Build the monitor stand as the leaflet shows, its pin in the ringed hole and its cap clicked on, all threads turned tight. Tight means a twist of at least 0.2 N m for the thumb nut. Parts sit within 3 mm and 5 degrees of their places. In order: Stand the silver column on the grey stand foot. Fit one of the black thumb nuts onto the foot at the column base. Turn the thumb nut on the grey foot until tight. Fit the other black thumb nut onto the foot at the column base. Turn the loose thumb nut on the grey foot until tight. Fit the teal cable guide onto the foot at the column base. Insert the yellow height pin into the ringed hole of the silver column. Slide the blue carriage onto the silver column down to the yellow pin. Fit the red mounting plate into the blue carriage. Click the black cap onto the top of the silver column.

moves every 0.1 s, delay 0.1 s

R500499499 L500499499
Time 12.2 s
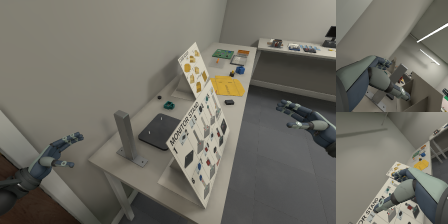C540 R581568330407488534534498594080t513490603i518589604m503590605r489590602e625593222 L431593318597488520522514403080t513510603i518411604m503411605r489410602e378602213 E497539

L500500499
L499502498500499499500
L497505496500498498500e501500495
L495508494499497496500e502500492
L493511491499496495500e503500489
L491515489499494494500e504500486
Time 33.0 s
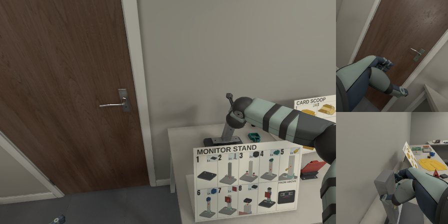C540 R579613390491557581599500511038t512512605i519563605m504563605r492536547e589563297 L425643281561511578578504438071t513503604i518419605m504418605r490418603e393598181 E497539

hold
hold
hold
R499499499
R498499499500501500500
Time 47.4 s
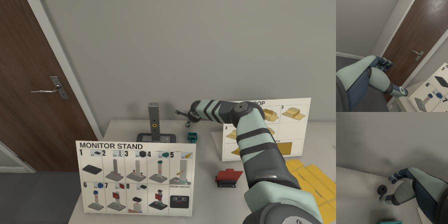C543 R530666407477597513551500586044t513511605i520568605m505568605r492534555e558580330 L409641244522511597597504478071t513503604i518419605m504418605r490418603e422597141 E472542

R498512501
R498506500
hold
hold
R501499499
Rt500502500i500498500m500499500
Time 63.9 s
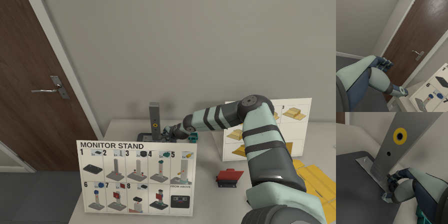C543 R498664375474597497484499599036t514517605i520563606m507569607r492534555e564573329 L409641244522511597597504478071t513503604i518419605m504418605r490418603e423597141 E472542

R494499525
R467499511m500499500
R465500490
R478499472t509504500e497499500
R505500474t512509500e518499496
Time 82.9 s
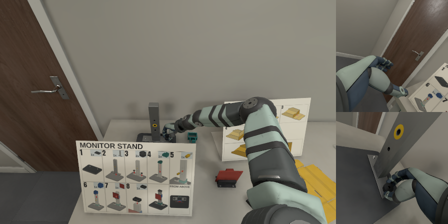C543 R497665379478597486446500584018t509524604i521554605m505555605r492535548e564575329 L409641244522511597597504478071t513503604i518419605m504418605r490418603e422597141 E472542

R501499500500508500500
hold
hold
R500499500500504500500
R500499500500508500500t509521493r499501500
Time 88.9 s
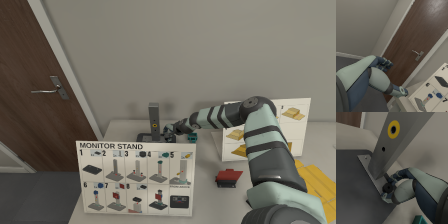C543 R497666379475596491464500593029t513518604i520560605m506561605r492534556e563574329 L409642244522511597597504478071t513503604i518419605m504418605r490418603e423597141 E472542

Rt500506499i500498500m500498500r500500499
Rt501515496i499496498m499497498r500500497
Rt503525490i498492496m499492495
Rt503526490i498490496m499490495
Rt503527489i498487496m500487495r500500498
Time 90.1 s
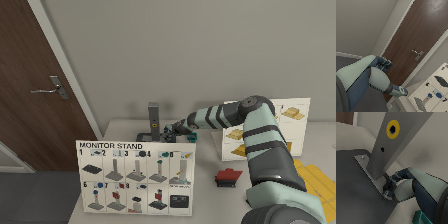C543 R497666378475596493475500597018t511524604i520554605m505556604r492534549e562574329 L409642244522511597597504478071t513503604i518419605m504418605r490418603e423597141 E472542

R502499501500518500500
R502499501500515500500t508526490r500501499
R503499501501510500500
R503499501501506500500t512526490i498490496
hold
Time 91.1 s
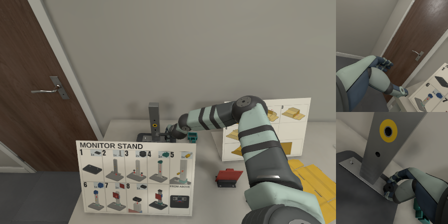C543 R497665379473596501504500600018t509523604i520554605m506555605r492536547e558575330 L409641244522511597597504478071t513503604i518419605m504418605r490418603e423597141 E472542

R501500500500510500500t513523491m499490495
R501499500500512500500
R501499500500510500500
R501499500500508500500
hold
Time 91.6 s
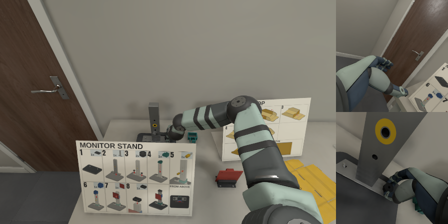C543 R498665378474596505519500598018t509523604i520554605m505555604r492536547e555575331 L409641244522511597597504478071t513503604i518419605m504418605r490418603e423597141 E472542

Rt514524491i498489496m499490496
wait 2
Rt508513497i499494498m500495498
Rt499500500i499500500m501500500
Rt500499500i500501500m501501500
R500500500m500501500
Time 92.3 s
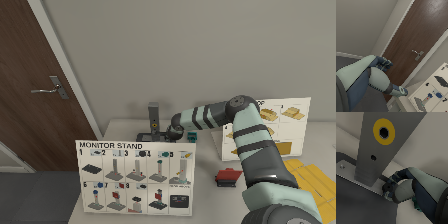C543 R498665379474596505522500598021t508522604i520555605m505555604r492536547e554575331 L409641244522511597597504478071t513503604i518419605m504418605r490418603e422597141 E472542

Rt502500500i500501500m500501500
Rt502500500i500502500m500502500
Rt502496500i500505500m500505500
Rt504494500i500506500m500506500r500499504
Rt505494500i500505500m500505501
Rt503497501i500503500m500502501r500499505
Rt502500501r500499504
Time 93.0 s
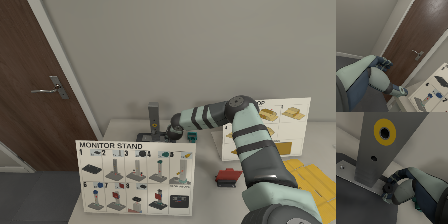C543 R497665379474596506522500598033t511516604i520561605m505562605r492535550e553575331 L409641244522511597597504478071t513503604i518419605m504418605r490418603e423597141 E472542

Rr500499504
hold
hold
hold
R502491499 L491498506499499500500t500498500i500501500m500501500
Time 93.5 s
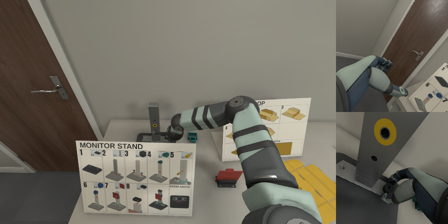C543 R497665379474596506522500598034t513516605i520562605m505562605r492534555e553575331 L409641244522511597597504478071t513503604i518419605m504418605r490418603e423597141 E472542

R504482499 L479496515497497501500t500494500i500505500m500505500r500504500
R505477500 L469495523494496501500t500491500i500508500m500508500r500507500
R505474499501500502500 L462493528493494501500t500489500i500510500m500511500r500510500
R504465497502499506500 L458490531492493501500t500495500i500505500m500506500r500510500
R503457494503499509500e532485490 L457488532491493501500t500495500i500504500m500505500r500504500
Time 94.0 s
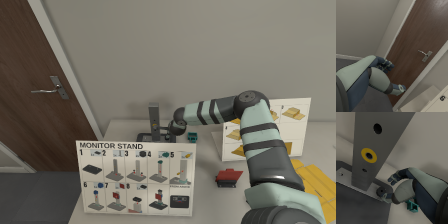C543 R499655378472596507522500598034t513516605i520562605m505562605r492534555e558570330 L394639254515520597599504484053t513493604i518428605m504428605r490426603e414599146 E472542

R501453491503499513500e537488487 L458486531490492501500i500501500m500501500r500504500
R501453489504498516500e539493485 L459485531488492501500t500488499i500506499m500503499
R502455488504497517500e542497481 L460482530487491500500t500499500i500502500m500502500
R504458487503497517500e541502479 L461480529487490499500t500494500i500504500m500503500
R503466486502497515500 L467480524488490498500t500504500i500499500m500501500
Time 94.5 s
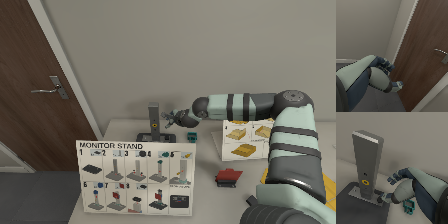C543 R499630373448584511518499598034t513516605i520562605m505562605r492534555e578565322 L371632271501540592600503498041t513486604i518432605m504431605r490431603e396594160 E472542

R501474484501497512500 L474481519488490498500t500503500
R499479485501498510500 L480484516489491497500i500499500
R498485487500499508500 L484485514489492496500
R497491489500499506500 L487486512489492496500
R498495491500499504500 L489484510489491496500
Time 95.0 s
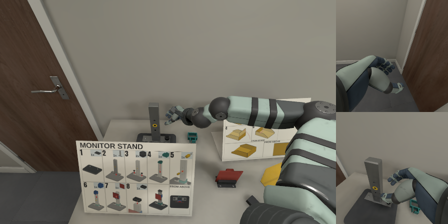C543 R499618366432573510515501599034t513516605i520562605m505562605r492534555e591567315 L357623281489557581599500514044t513489604i518432605m504432605r490431603e385582175 E472542

R500498494500499502500 L492482509487489495500
L498479508485488494500
L505478507485487493500e509445563
L511478504486487493500e519445556
R501499499 L518477501486487493500e527448550
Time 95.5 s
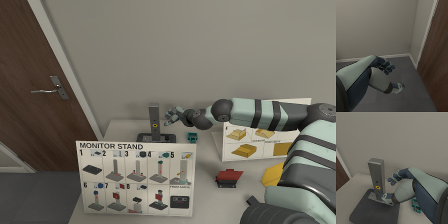C543 R498618364430571509514501599034t513516605i520562605m505562605r492534555e593568313 L355612285480576562594496534044t513489604i518432605m504432605r490431603e382556204 E472542

L527476498486487493500e533451544
L536474496486488492500e541451538
L542473494488489493500e547454530
L545474492490491494500e549459521
L542478491492493494500e545466514
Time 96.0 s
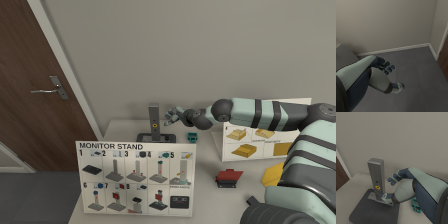C543 R498618364430571509514501599034t513516605i520562605m505562605r492534555e593568313 L372599283479590539583496555044t513489604i518432605m504432605r490431603e400529224 E472542

L532485492495496496500e535476507
L520492494497498497500e524486504
L508496496
L501499498
hold
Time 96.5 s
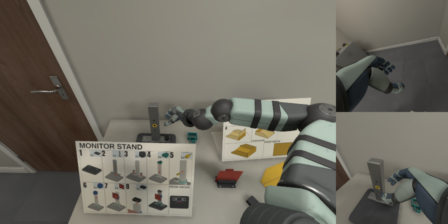C543 R498618364430571509514501599034t513516605i520562605m505562605r492534555e592568313 L384593280481593532579495561044t513489604i518432605m504432605r490431603e416517227 E472542

L500500499
hold
hold
L500499498
hold
hold
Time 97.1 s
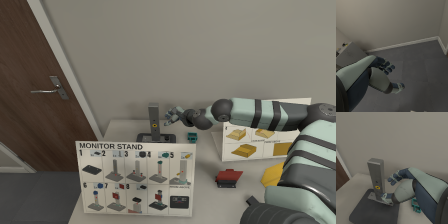C543 R498618364430571509514501599034t513516605i520562605m505562605r492534555e592568313 L384593280481593532580495560044t513489604i518432605m504432605r490431603e416517227 E472542

L500500498
B500500496
B499498489
B498496479
B498495469
B497494460
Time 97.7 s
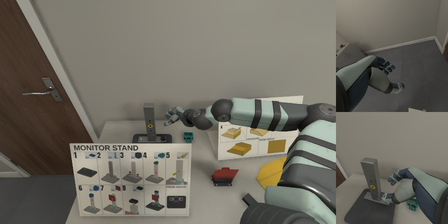C543 R498618364430571509514501599034t513516605i520562605m505562605r492534555e592568314 L384593280482593532580495560044t513489604i518432605m504432605r490431603e416517226 E472542

L501499499 B496492452
B495491444
B495490437
B494490431
B494489427
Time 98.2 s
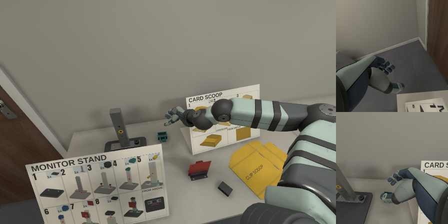C543 R498618364430571509514501599034t513516605i520562605m505562605r492534555e589568315 L384593280482593532580495560044t513489604i518432605m504432605r490431603e415517225 E472542

B493488423
B493487420
B493487418
B493487418
B493488419
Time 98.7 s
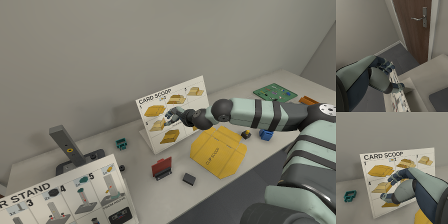C543 R498618364430571509514501599034t513516605i520562605m505562605r492534555e589568315 L384593280481593532580495560044t513489604i518432605m504432605r490431603e415517224 E472542

L499500498500500500500 B493488421
B494488424
B494489428
B494490434
B495490440
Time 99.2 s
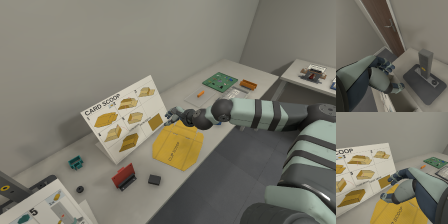C543 R498618364430571509514501599034t513516605i520562605m505562605r492534555e589568315 L384593280481593532580495560044t513489604i518432605m504432605r490431603e415517225 E472542

B496491447
B497493455
B497495464
B498496473
B498497482
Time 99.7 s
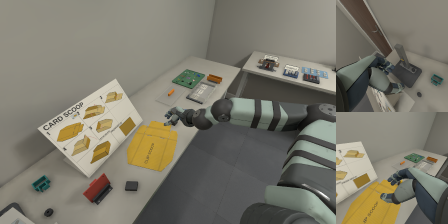C543 R498618364430571509514501599034t513516605i520562605m505562605r492534555e591568313 L384593280481593532580495560044t513489604i518432605m504432605r490431603e415517226 E472542

B499499491
hold
hold
hold
E513501
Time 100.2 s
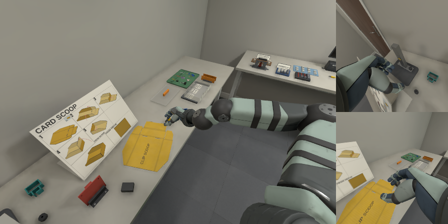C543 R498618364430571509514501599034t513516605i520562605m505562605r492534555e592568313 L384593280482593532580495560044t513489604i518432605m504432605r490431603e416517227 E472542

E539503
E573505
E605507
E626509
E633509
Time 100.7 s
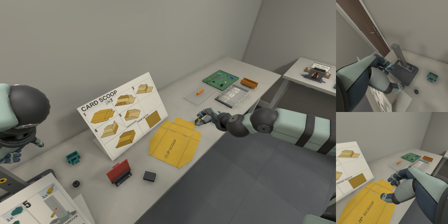C544 R540617358436571530544501590034t513516605i520562605m505562605r492534555e614568280 L406593314492593536594495533044t513489604i518432605m504432605r490431603e420517254 E490543

E624509
E600507
E564504
hold
hold
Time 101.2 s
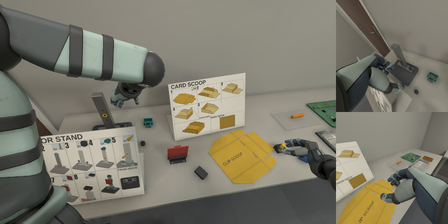C546 R603616318462571559585501553034t513516605i520562605m505562605r492534555e625567213 L466592351512593535597495478044t513489604i518432605m504432605r490431603e446516293 E522546

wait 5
Lt500502500i500498500m500499500
Lt500507501i501492501m500495501r500509497
Lt500515500i502485500m501487501r500524486
Lt500518499i502485500m501482500r501534466
Lt500515498i502487498m501483499r502526461
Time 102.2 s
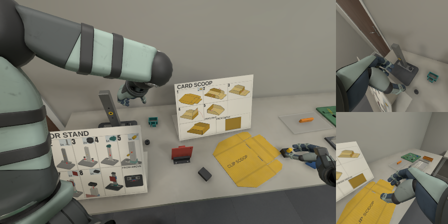C546 R605616315463571560586501551034t513516605i520562605m505562605r492534555e624567210 L469592352513593534597495476057t513495605i518425606m504427606r490442599e447516294 E523546

Li501492498r502512470
Li500496499r501502486
Lr500501494
Lr500499496
hold
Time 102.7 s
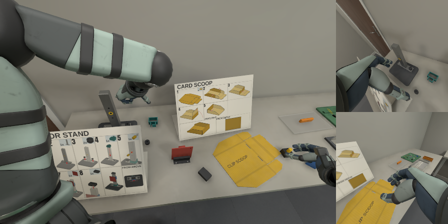C546 R605616315463571560586501551034t513516605i520562605m505562605r492534555e624567210 L469592352513593534597495476080t512510603i520410604m505410605r492467559e447516294 E523546

hold
L502509505t500495501i500501500m500502500e511503505
L505521512499500501500t500491501i500504501m500505500e522505509
L509532519497501502500t500488501i500507501m500509500e533510514
L511540522495501503500t500488501i500509501m501510501e535519521
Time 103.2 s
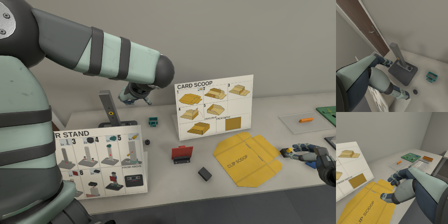C546 R605616315463571560586501551034t513516605i520562605m505562605r492534555e625567210 L470596355513593534597496476080t513506604i520413605m505412605r492466556e452517296 E523546

L511545521494502503500t500488500i500511500m501511500
L511547518494503503500t500494500i500511500m500511500
L510549514495503503500t500495500i500511500m500511500
L510550510496502503500t500494500i500501500m500502500
L510551506497500503500t501484498i500504500m500504499r500500498
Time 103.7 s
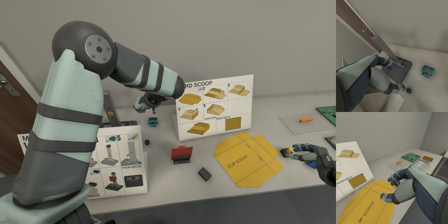C546 R605616315463571560586501551034t513516605i520562605m505562605r492534555e624567209 L476620365508597523596499472051t513492604i520428606m505428605r492466556e468531308 E523546

L507551501498499502500t500498500i500501500m500502500r500500499
L502551494500497501500t500497500i500503500m500504500
L495547486502496500500t500507501i500502500m500501501r500500501
L485538476503494499500
L478528470503493498500t500504500
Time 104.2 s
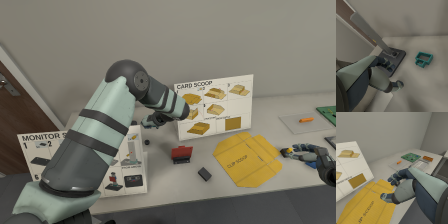C546 R605616315463571560586501551034t513516605i520562605m505562605r492534555e624567209 L479647364504598521597502475041t513485604i520431606m505433605r492466555e477550317 E523546

L479520475503495498500
L486515485502497499500
L493508494
L497502498
hold
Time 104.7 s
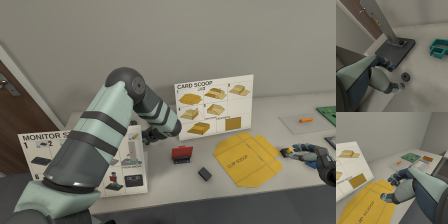C546 R605616315463571560586501551034t513516605i520562605m505562605r492534555e624567210 L471658355504597526598500483044t513489604i520432606m505432606r492466555e474555320 E523546

hold
L498507503
L497515507
L498520508
L499519507
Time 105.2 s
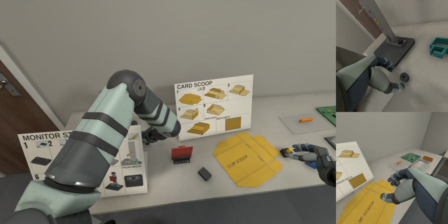C546 R605616315463571560586501551034t513516605i520562605m505562605r492534555e624567210 L471661356504597525598500483045t513489604i520432606m505432606r492466555e474558321 E523546

L499516505
L499512503
hold
L499501500
hold
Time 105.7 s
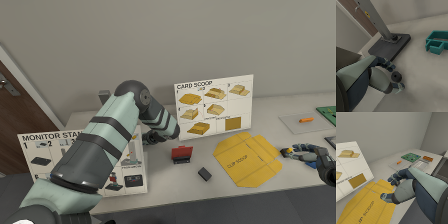C546 R605616315463571560586501551034t513516605i520562605m505562605r492534555e624567209 L471669359504597525598500482045t513489604i520432606m505432606r492466555e476565322 E523546

L499500499
Lt500498500i500502500m500502500
Lt500495500i500505500m500506500
Lt500495500i500505500
Lt500495500i500505500m500506500
Lt500496500i500506500m500506500
Lt500496500i500506500m500506500
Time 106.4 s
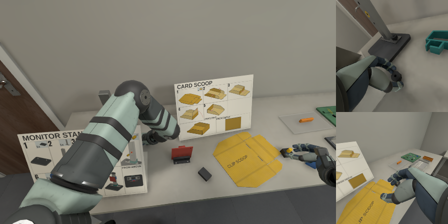C546 R605616315463571560586501551034t513516605i520562605m505562605r492534555e624567210 L471669359504597525598500482033t513484604i520438606m505439606r492466555e476565322 E523546

Lt500496500i500506500m500506500
Lt500496500i500506500m500506500
Lt500496500i500506500m500506500
Lt499500500i500506500m500501500
Lt500498500i500502500m500502499
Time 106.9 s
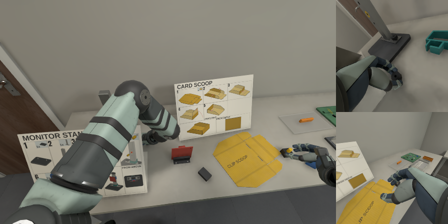C546 R605616315463571560586501551034t513516605i520562605m505562605r492534555e624567210 L471669359504597525598500482022t513481605i520446606m505446606r492466555e476565322 E523546

Lt500492499i500503499m500504498r500500499
Lt501486497i499504498m500507497r500500497
Lt501485496i499505498
L499498499t501485496i499507498m499508497
L499492499m499509497r500500498
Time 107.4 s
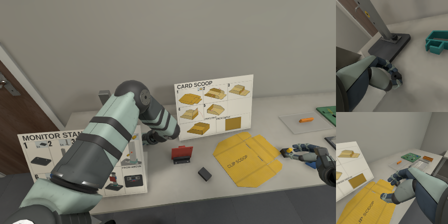C546 R605616315463571560586501551034t513516605i520562605m505562605r492534555e624567210 L471669359504597525598500482020t513479605i520447605m506446606r492466553e476565322 E523546

L499483500i499508498r500500498
L501474504t501485496r500500498
L504468508501500499500r500500498
L508466517503501500500r500500498
L512464524504503500500r500500498
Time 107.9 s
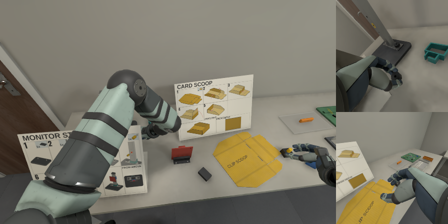C546 R605616315463571560586501551034t513516605i520562605m505562605r492534555e624567210 L472657361505596526598500482019t513479605i520448606m505447606r492466550e474557320 E523546

L514461522504503500500t501484496r500499498
L512457514504504500500
L507454501504505499500
L502452490503505498500
L498453484502506497500t502484496r500499499
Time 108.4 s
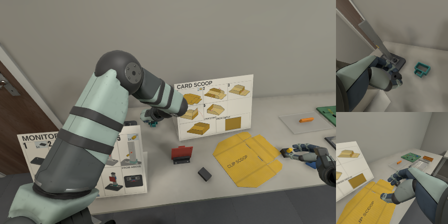C546 R605616315463571560586501551034t513516605i520562605m505562605r492534555e624567209 L478634368507594533597501475019t513479605i520448606m505447606r492465548e474543314 E523546

L496456482502508496500
L494464483502510495500
L493475485502511494500
L493490490501509494500
L494501494501506495500
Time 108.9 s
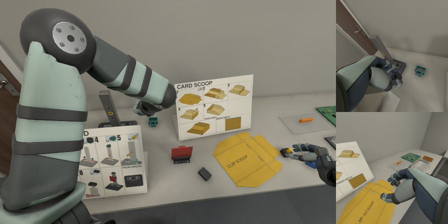C546 R605616315463571560586501551034t513516605i520562605m505562605r492534555e624567210 L477616360521592534591494459019t513480605i520448606m505447606r492464547e460524304 E523546

L495504498501503498500
L498501499
hold
hold
B500501499
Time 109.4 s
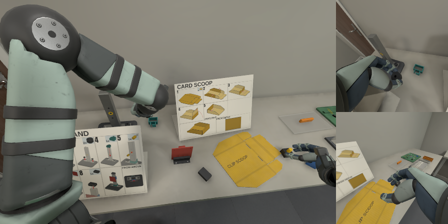C546 R605616315463571560586501551034t513516605i520562605m505562605r492534555e624567210 L476617359525591534589492456019t513480605i520448606m505447606r492464547e455523303 E523546

B497508499
B493520500
B489535500
B486547500
B484554499
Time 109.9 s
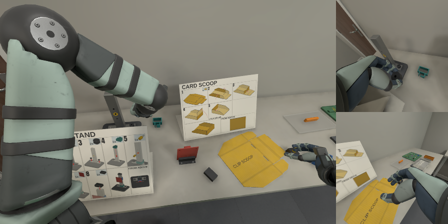C546 R604617315463570560586502551034t513516605i520562605m505562605r492534555e624566210 L474617359524591534589493456019t513480605i520448606m505447606r492464547e454523304 E523546

B483556499
B483554499
B485547500
Lt500484496i499508497 B489536500
B493522500
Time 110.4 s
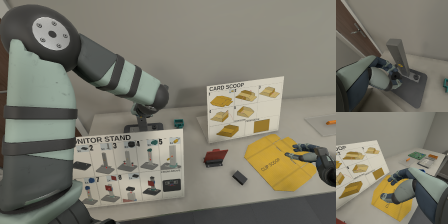C546 R606616315463571560586501551034t513516605i520562605m505562605r492534555e628567209 L476617359525591534589492456019t513480605i520448606m505447606r492464547e459523303 E523546

B497509500
hold
hold
hold
hold
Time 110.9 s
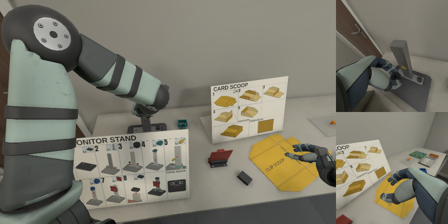C546 R605617315463571560586502551034t513516605i520562605m505562605r492534555e623567210 L476617359524591534589493456019t513480605i520449605m505447606r492464547e454523304 E523546

hold
hold
hold
hold
L491504498499504500500
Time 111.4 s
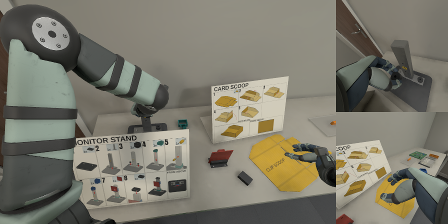C546 R605616315463571560586501551034t513516605i520562605m505562605r492534555e624567210 L476617359525591534589492456019t513480605i520449605m505447606r492464547e455523304 E523546

L482509497498508500500
L475514500498512499500
L473517504498515499500
L472521511498517499500t502483496
L472524517498518500500
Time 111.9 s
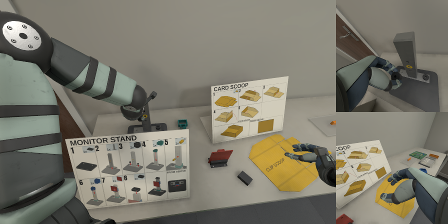C546 R605616315463571560586501551034t513516605i520562605m505562605r492534555e624567210 L466624359531592525579490439019t513480605i520449605m505447606r492464547e442526305 E523546

L472528523499518502500
L473532526500517504500
L475537525501515507500
L480539522502513509500
L490542516502511510500
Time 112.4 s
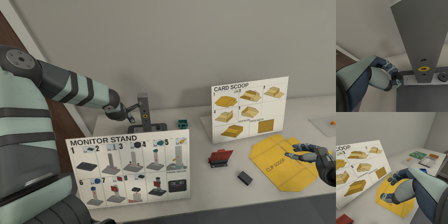C546 R605616315463571560586501551034t513516605i520562605m505562605r492534555e625567210 L452641372529595514558494419019t513480605i520449605m505447606r492464547e426539310 E523546

L499542510502509509500
L506533504501506506500
L508521501501504503500
L505510500
hold
